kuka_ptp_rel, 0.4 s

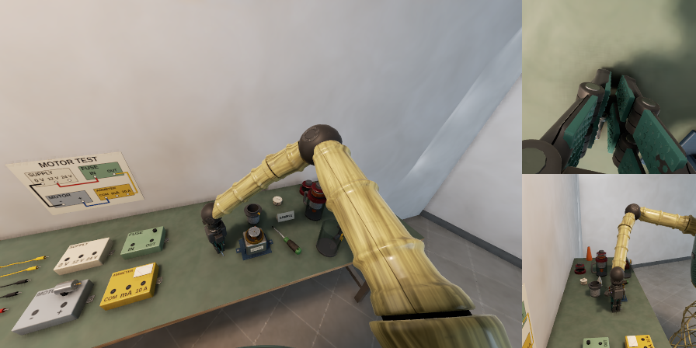R joints 106 0 48 97 103 47 57, 651 164 868, 3 2 -100, 48 -88 0, 9. Torso joints 750. Base. Camera 138 -6 1618, 83 -5 -55, -6 -100 0

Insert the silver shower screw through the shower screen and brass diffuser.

PTP_REL {A1 3.89, A2 1.25, A3 0.66, A4 3.71, A5 -1.61, A6 -1.02, A7 2.74}
GRIP(0.4)
